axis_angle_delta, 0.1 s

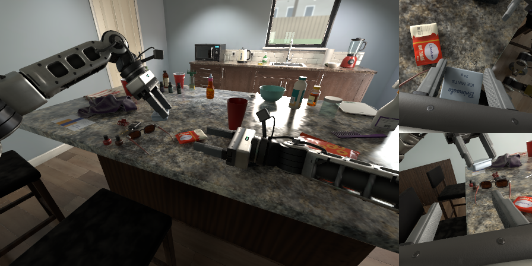R 477 169 128, 1 100 0, 100 -1 0, 77. L 528 321 167, 23 -51 -83, -91 -40 0, 56. Camera 123 35 357, 80 34 -49, 39 -92 0

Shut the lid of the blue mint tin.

right position: 0.0 -0.1 0.0; rotation: -0.06 -0.06 1.00 0.2
left position: 2.7 4.5 -0.8; rotation: 0.02 0.00 1.00 13.3; gripper: 4.3
